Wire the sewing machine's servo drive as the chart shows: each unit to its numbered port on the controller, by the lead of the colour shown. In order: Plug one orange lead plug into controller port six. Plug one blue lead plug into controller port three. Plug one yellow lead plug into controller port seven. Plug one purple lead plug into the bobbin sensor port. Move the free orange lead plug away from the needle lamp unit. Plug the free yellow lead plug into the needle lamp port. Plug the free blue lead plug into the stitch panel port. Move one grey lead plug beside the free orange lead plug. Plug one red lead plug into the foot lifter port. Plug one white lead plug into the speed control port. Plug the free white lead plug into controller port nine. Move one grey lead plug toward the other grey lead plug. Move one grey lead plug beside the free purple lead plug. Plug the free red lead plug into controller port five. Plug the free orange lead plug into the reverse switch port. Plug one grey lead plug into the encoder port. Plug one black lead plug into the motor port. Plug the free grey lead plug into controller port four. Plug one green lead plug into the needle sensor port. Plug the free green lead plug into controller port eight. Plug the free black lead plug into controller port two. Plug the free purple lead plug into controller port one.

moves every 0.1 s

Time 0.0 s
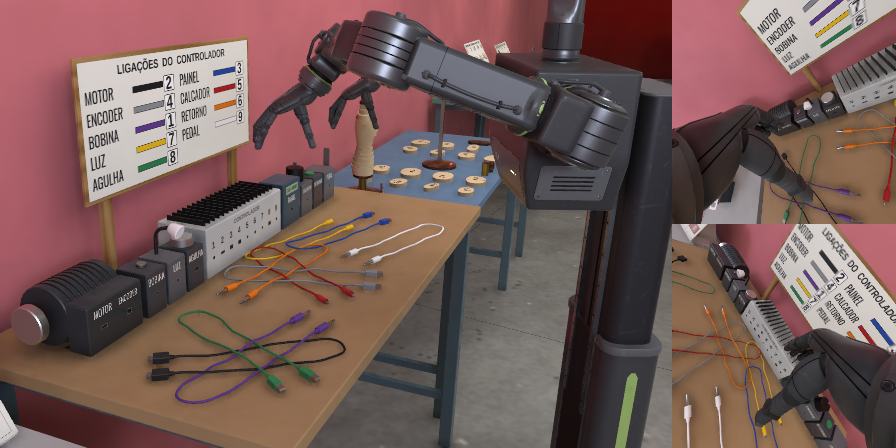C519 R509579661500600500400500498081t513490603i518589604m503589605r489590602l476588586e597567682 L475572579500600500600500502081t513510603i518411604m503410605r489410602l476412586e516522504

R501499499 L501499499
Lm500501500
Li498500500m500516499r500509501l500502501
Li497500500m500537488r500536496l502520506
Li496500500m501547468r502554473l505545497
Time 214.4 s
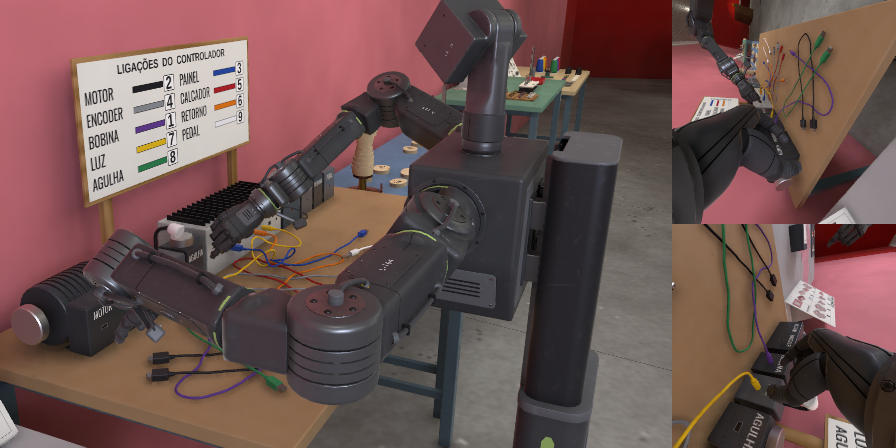C519 R443629586441575529455498411018t513518604i513561605m505536562r492534555l482533550e528560634 L427617476449582527453500412018t513482605i513440605m505463562r492466555l482468550e499582405

R540495539500519500500e542507527
R538501548500522501500
R537504552500524501500e547522525
R537504553501525501500e546523521
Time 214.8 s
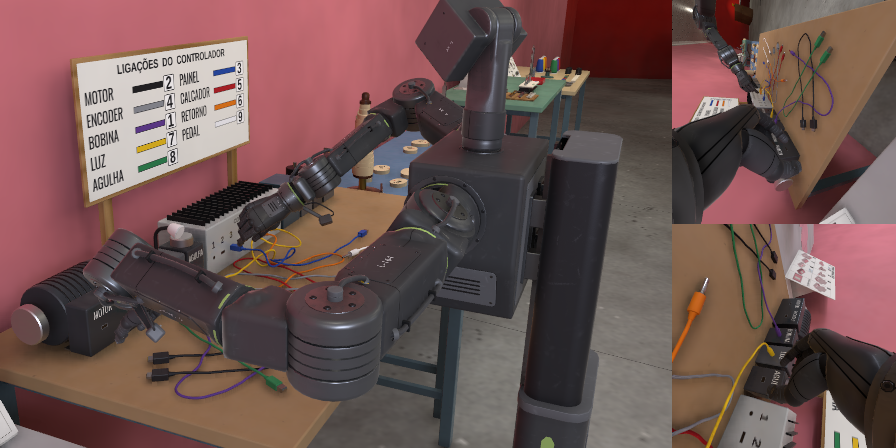C519 R455629601448575542435497424018t513518604i513561605m505536562r492534556l482533550e543564643 L427618476450582527453500412018t513482605i513440605m505463562r492466555l482468550e499582406

R537504554501525500500
R537504554501525500500
R537504554501525500500e546522511
R537504554501525500500e544519508
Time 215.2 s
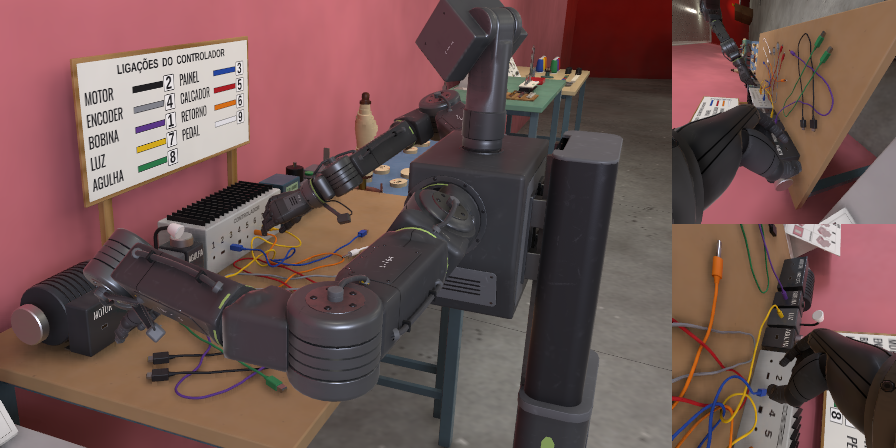C519 R467630619461574555416497445018t513518604i513561605m505536562r492534556l482533550e558570648 L427618476449582527453500412018t513482605i513440605m505463562r492466555l482468550e499582406

R537505555501525500500
R536505555502524500500
R536505555502524500500
R536504554502525500500
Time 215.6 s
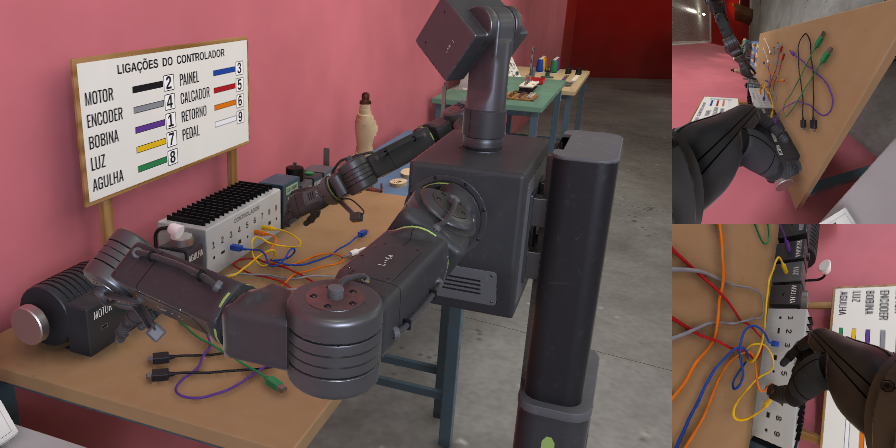C519 R479632637477573564405498469018t513518604i513561605m505536562r492534556l482533550e572575650 L427618476449582527453500412018t513482605i513440605m505463562r492466555l482468550e499581406

R537504554501525500500
R537504555501525500500
R536504555501525500500
R536504555502525500500
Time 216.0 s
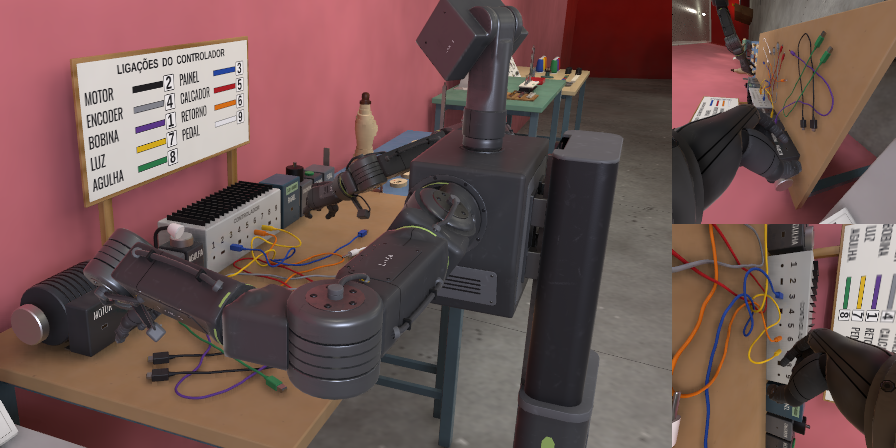C519 R491633655496573569400497497018t513518604i513561605m505536562r492534556l482533550e583578649 L427617476449582527453500412018t513482605i513440605m505463562r492466555l482468550e499581406

R536504555502525500500
R536504555502524500500
R536505555502524500500
R535507554502523500500
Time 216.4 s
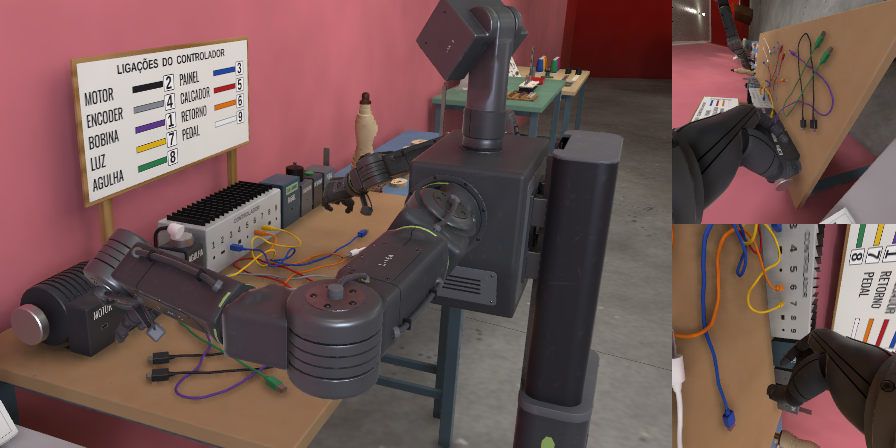C519 R503635674514572568403497524018t513518604i513561605m505536562r492534556l482533550e590580647 L427617476449582527453500412018t513482605i513440605m505463562r492466555l482468550e499581406

R534513552501521500500
R533523549501518499500
R528529542501513499500
R522527532501509499500
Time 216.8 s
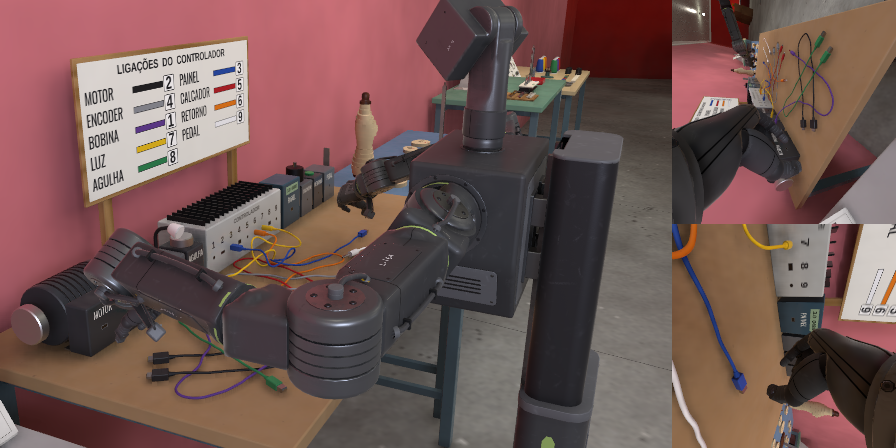C519 R512641688527571565409497541018t513518604i513561605m505536562r492534556l482533550e592581647 L427617476449582526453500412018t513482605i513440605m505463562r492466555l482468550e499581406

R514520521501505500500
R509512512
R505506505
R503502502
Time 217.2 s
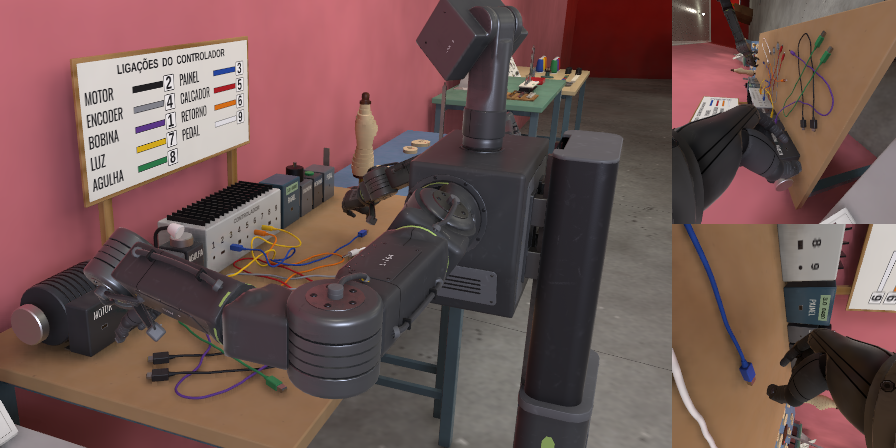C519 R516646693530571564411497545018t513518604i513561605m505536562r492534556l482533550e591581647 L427617476449582526453500412018t513482605i513440605m505463562r492466555l482468550e499581406

R502501501
hold
hold
hold
R502510498500501500500
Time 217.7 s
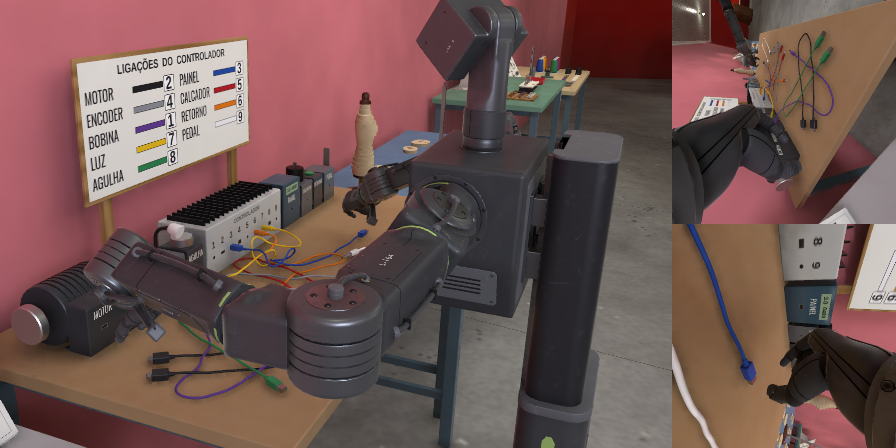C519 R516647694530570564411497545018t513518604i513561605m505536562r492534556l482533550e591582647 L427617476449582526453500412018t513482605i513440605m505463562r492466555l482468550e499581406

R503521497499502500500
R504530499
R504530501
R504522502
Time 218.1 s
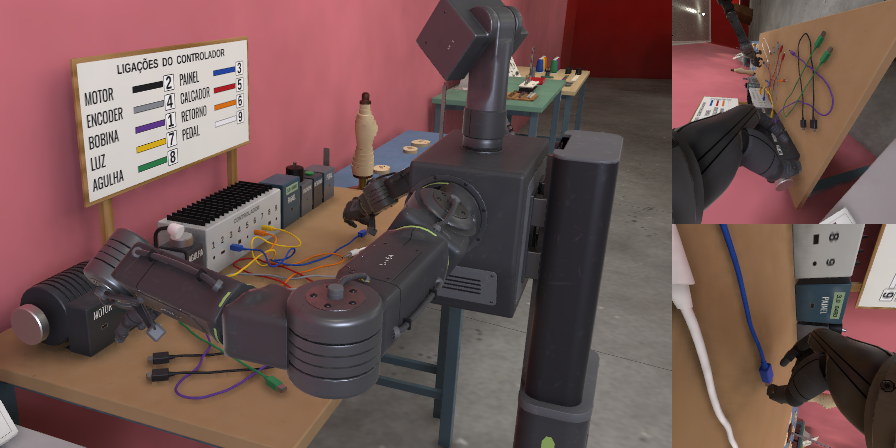C519 R517655694531571563411498546018t513518604i513561605m505536562r492534556l482533550e587583648 L427617476449582526453500412018t513482605i513440605m505463562r492466555l482468550e499581406

R503512501
hold
R501501500
hold
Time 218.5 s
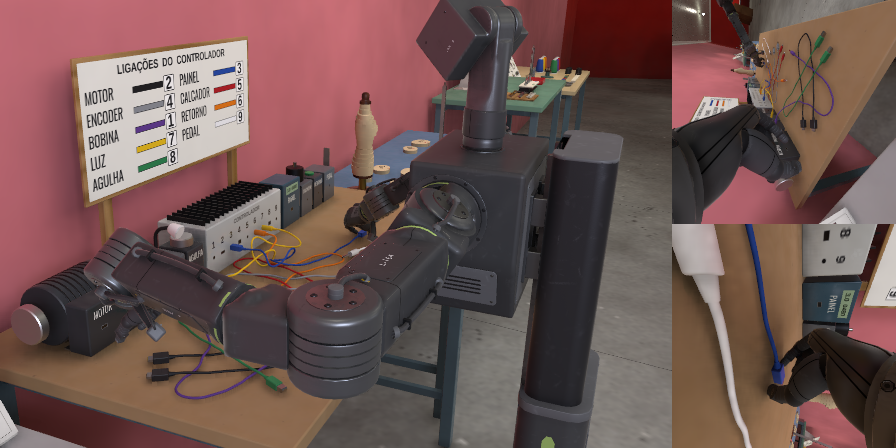C519 R517658694531571563411498546018t512518604i513561605m505536562r492534556l482533550e586583648 L427617476449582526453500412018t513482605i513440605m505463562r492466555l482468550e499581406

Rt500500501
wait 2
Rt501505500i500497500
Rt501506500
Rt501506500i500496501
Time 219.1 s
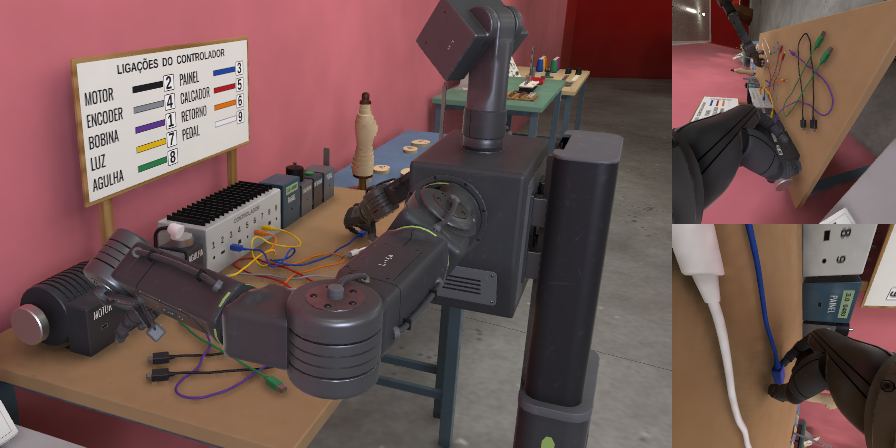C519 R517658694531571563411498546014t512521605i513559605m505536562r492534556l482533550e586583648 L427617476449582526453500412018t513482605i513440605m505463562r492466555l482468550e499581406

Rt501506500
Rt501506500i500496500
Rt501506500i500493500
Rt501506500
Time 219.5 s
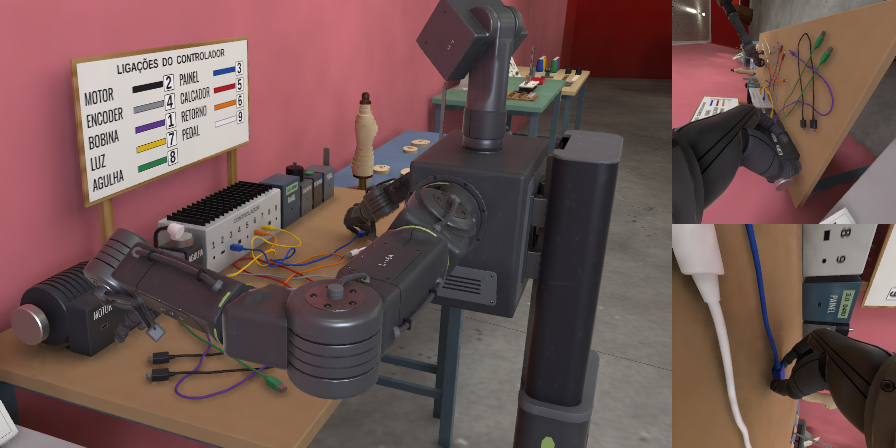C519 R517658694531571563411498546006t512527605i513555606m505536562r492534556l482533550e586583648 L427617476449582526453500412018t513482605i513440605m505463562r492466555l482468550e499581406

Rt501506500i500494500
Rt501504499i500495499
Rt502509497i502490497m500501499r500500499l500500499
Rt502510496i502489496m500500497r500500497l501500498
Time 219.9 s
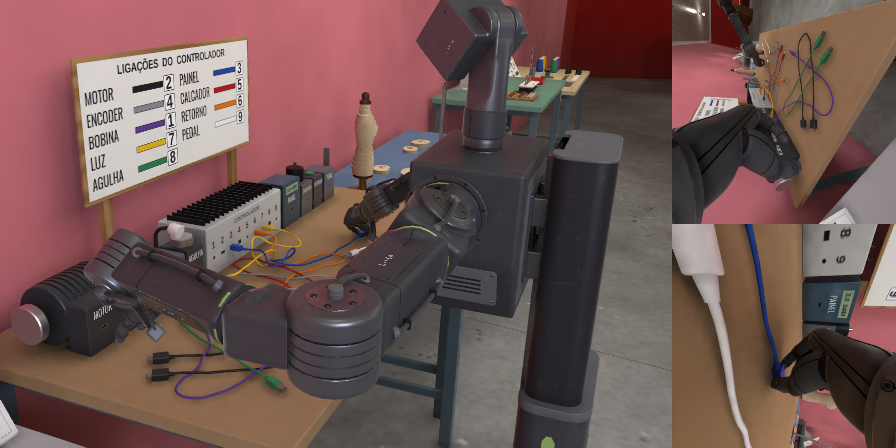C519 R517658694531571563411498546003t512529605i513552606m505536562r492534555l482533550e586583648 L427617476449582526453500412018t513482605i513440605m505463562r492466555l482468550e499581406

Rt502508497i502492497
Rt501509497i501491497m500500497l501500498
Rt501508498i501492498m500500497r500500498l500500498
Rt501511497i501489497r500500498l500500498
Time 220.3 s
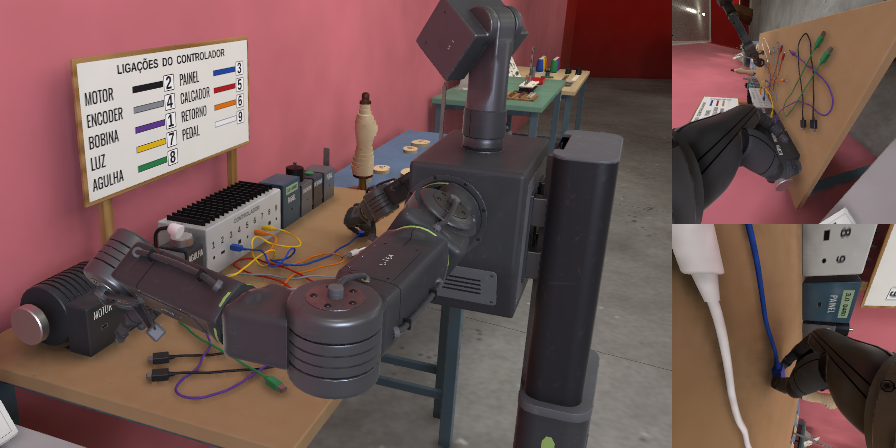C519 R517658694531571563411498546003t512529605i513552606m505537558r492534552l483533547e586583648 L427617476449582526453500412018t513482605i513440605m505463562r492466555l482468550e499581406

R501496499t502513496i502487496m500500497r500500498l500500498
R501491500t502514495i502486495r500500498
R500480500m500500497r500500498l500501498
R500469500r500500498
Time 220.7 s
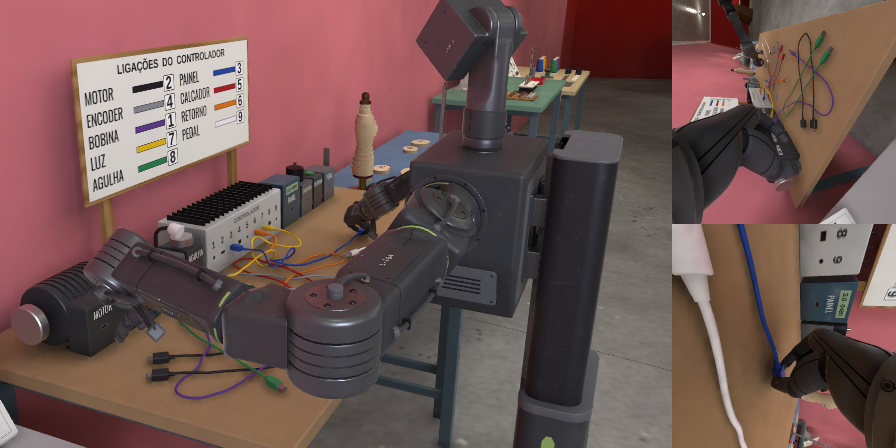C519 R517655694531571563411498546002t512529605i513552606m505537555r492534550l482533545e587583648 L427617476449582526453500412018t513482605i513440605m505463562r492466555l482468550e499581406

R499463499500497500500m500500498r500501498l500501498
R498462500501493500500
R496471501501487500500
R494482502501482500500t502515495i502485495m500501499r500501499l500501499
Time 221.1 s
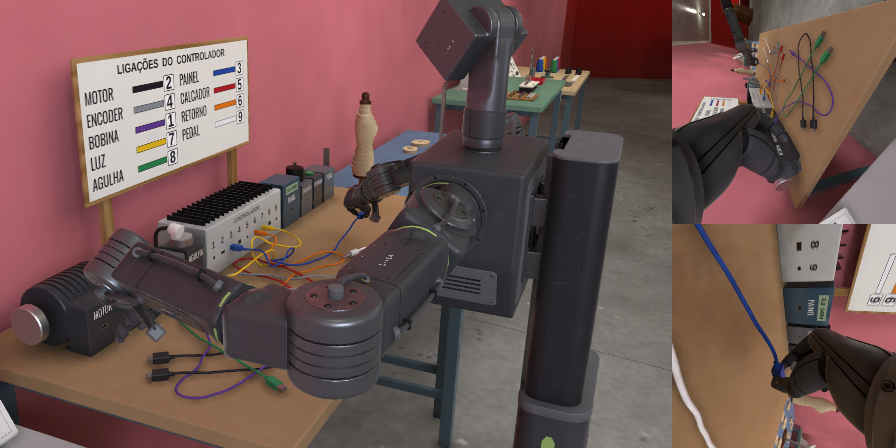C519 R516644694527571565409498540002t512529605i513552606m505537553r492535548l482534543e594581646 L427617476449582526453500412018t513482605i513440605m505463562r492466555l482468550e499581406

R493491503500479500500
R492495503500478500500t502518493i503483493
R492496503500478500500t503521492i504480492r499501499
R492496503500477500500t503523490i504478490
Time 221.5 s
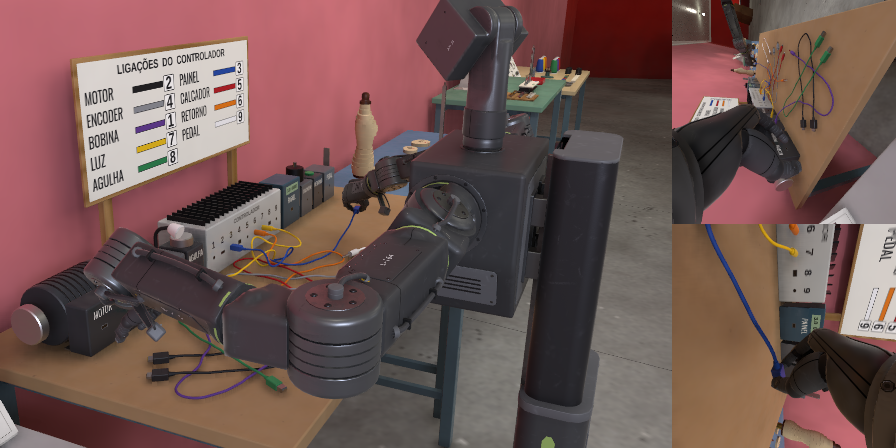C519 R513642695511571570402498517002t512530604i515551606m505538553r492536547l482535543e598581645 L427617476449582526453500412018t513482605i513440605m505463562r492466555l482468550e499581406

R492496504500477501500t504525488i503475488
R491496503500477501500t507526487i500473485
R491496504500477501500i502473486
R492497503500477500500t510526487
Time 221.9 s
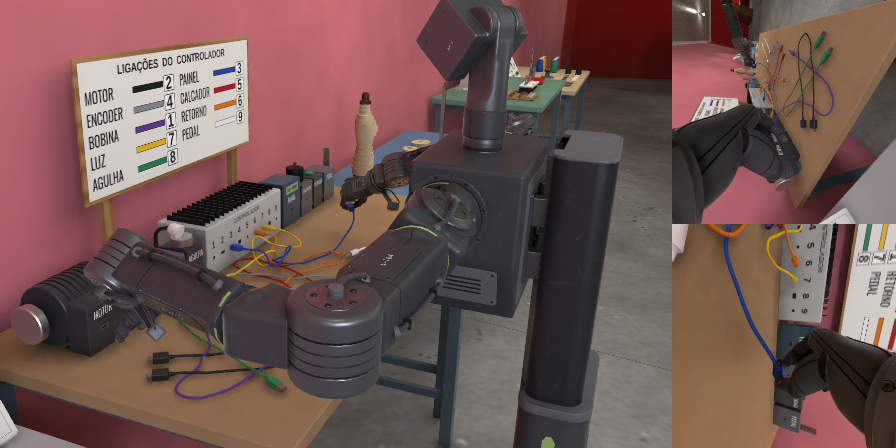C519 R509641696492571570400498491001t508531604i514551605m505538553r491536547l482535542e600581644 L427617476449582526453500412018t513482605i513440605m505463562r492466555l482468550e499581406

R492496504500478501500t510527487
R492495504500480501500
R492495505501481501500
R492495504501480500500
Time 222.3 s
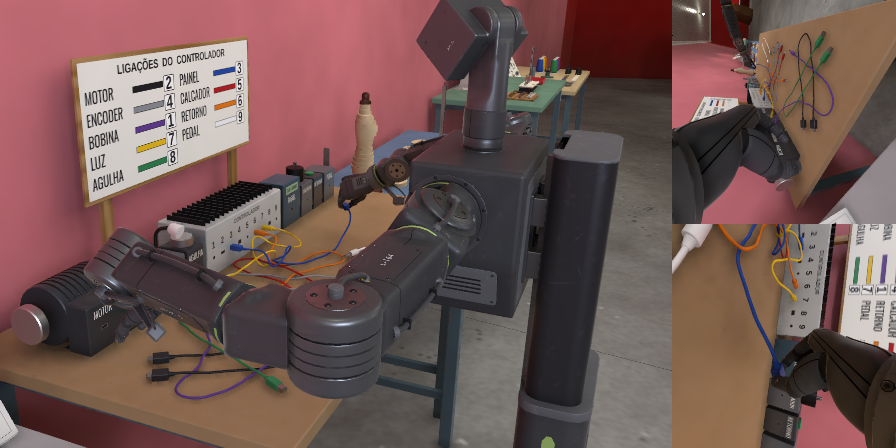C519 R506640698476571566405498468002t513530604i513551605m505538553r491536547l482535542e598581645 L427617476449582526453500412018t513482605i513440605m505463562r492466555l482468550e499581406

R491495504500479501500
R490494503500477501500
R490494503500479502500
R492495502501482502500t502528487i505474487
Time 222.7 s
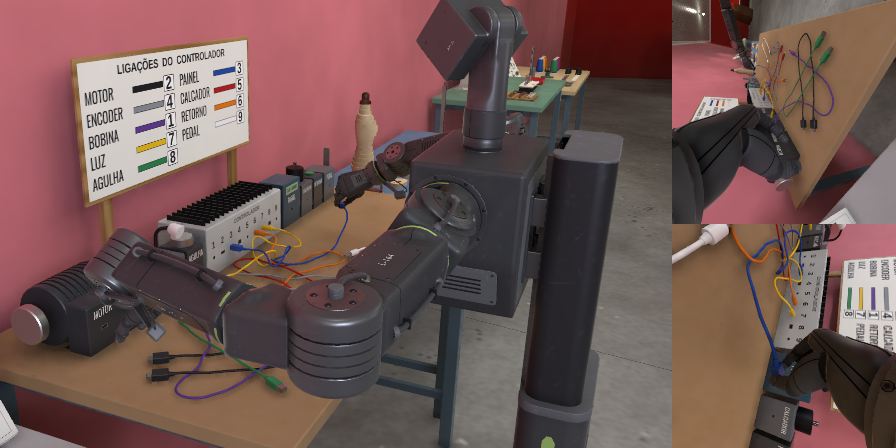C519 R503639699461571559416498446002t516530604i513551605m505538553r491536547l482535542e594581646 L427617476449582526453500412018t513482605i513440605m505463562r492466555l482468550e499581406

R495496501500488501500
R498497500500493501500t500524489i504477489
Rt499516494i503484494
Rt498513496i502487496
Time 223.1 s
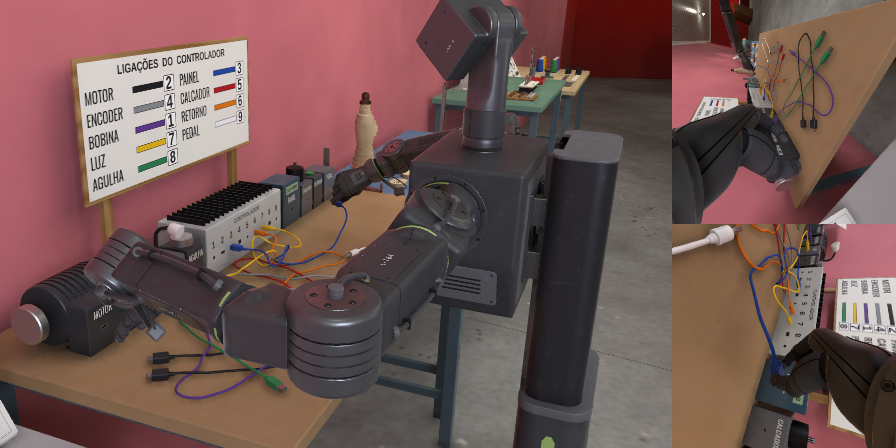C519 R501638699454571554422497437002t515530604i514551606m505538553r491536547l482535542e591581647 L427617476449582526453500412018t513482605i513440605m505463562r492466555l482468550e499581406

Ri501487495
hold
Ri502486495
R500499499
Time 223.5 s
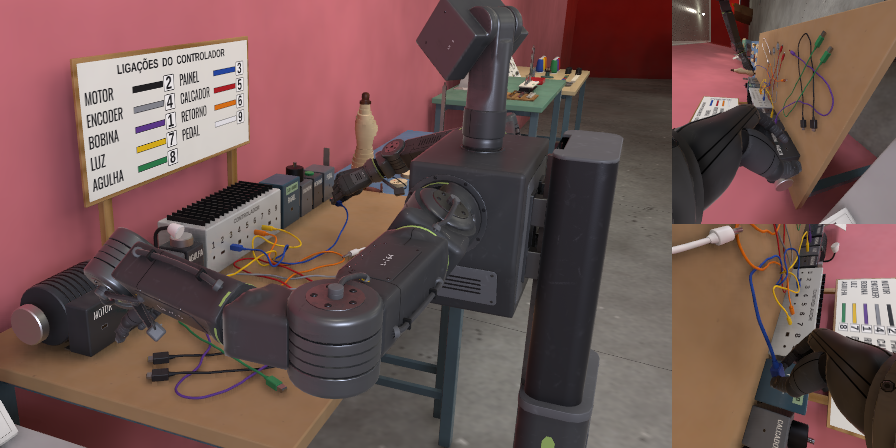C519 R501638699454571554422497437003t513529605i513552605m505538553r491536547l482535542e591581647 L427617476449582526453500411018t513482605i513440605m505463562r492466555l482468550e499581406

R500499498 B500499500
R499499496 B500497500
R499500495 B500496500
R499500495 B500495500
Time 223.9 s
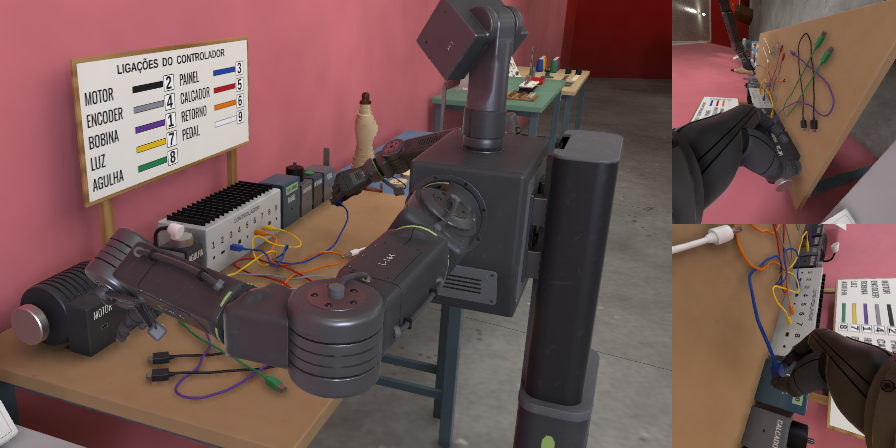C519 R501638699454571554422497437003t513529605i513552605m505538553r491536547l482535542e592581648 L428617477449582526453500412018t513482605i513440605m505463562r492466555l482468550e499581406

R499500493 B500494500
R498499491 B500493500
R497499490 B500492500
R496499489 B500491500
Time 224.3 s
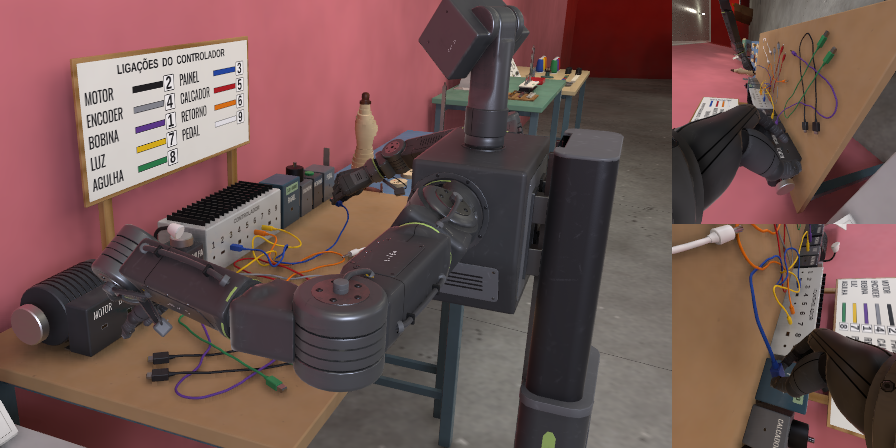C519 R501638700454571554422498437003t512529605i513552605m505538553r491536547l482535542e594581650 L429617479449582526453500412018t513482605i513440605m505463562r492466555l482468550e500581409

R496499488 B500490500
R495499487 B500489500
R495499486 B500488500
R495499485 B500487500
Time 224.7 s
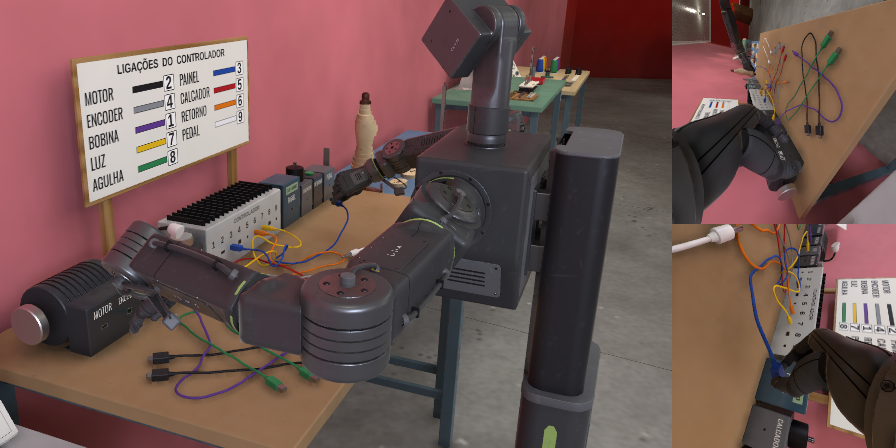C519 R501638700454571554422497437003t512529605i513552605m505538553r491536547l482535542e596581654 L431617484449582526453500411018t513482605i513440605m505463562r492466555l482468550e502581413

R495500484 B500487500
R494500483 B500486500
R493499482 B500485500
R493499481 B500485500
